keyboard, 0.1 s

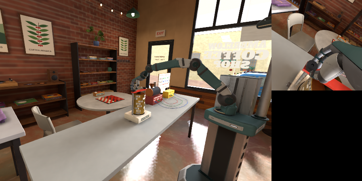R -6 243 1090, -15 97 -19, -78 0 62, 18, tips 12 30 123, 23 67 126, 4 59 123. Base. Camera 550, 1 22 97, 100 -4 0

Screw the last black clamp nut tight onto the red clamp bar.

> x13 thumb -7 -11 2 index 2 11 2 middle 0 3 1
